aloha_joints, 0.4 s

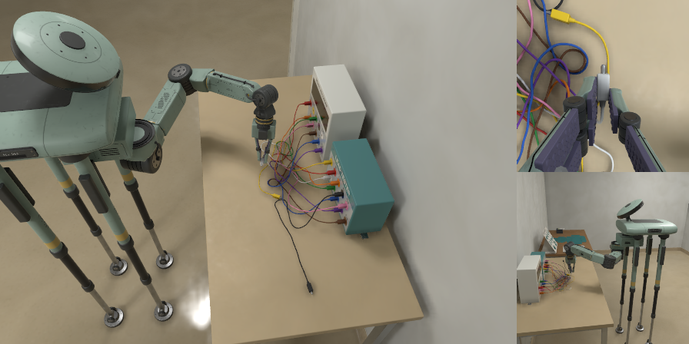R joints -70 98 78 111 -114 -92 60, 648 48 106, -6 -24 -97, -97 24 0, 12. Torso joints 609. Base. Camera 493 -907 1175, 9 63 -77, 99 -14 0
[-1.223, 1.707, 1.355, 1.940, -1.997, -1.602, 1.049, 0.10, 0.609, 0.000, 0.000, 0.000]

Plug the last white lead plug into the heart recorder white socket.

[-1.274, 1.810, 1.386, 1.903, -1.959, -1.443, 0.426, 0.00, 0.609, 0.000, 0.000, 0.000]
